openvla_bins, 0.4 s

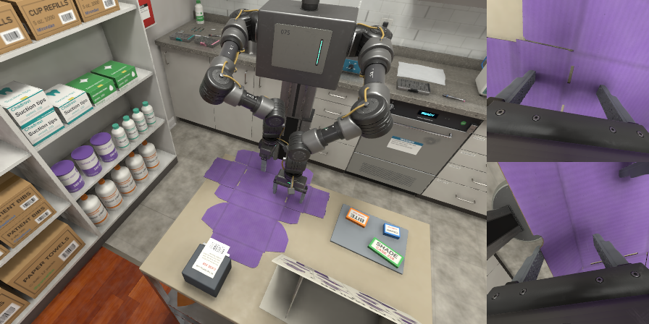R 109 2 1173, -3 72 70, -43 62 -66, 83. L 188 140 1089, -2 70 71, -91 -31 28, 105. Base. Camera 895, 1 -69 -72

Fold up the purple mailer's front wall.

125 128 118 128 124 122 185 128 128 128 128 128 128 243 128 128 128
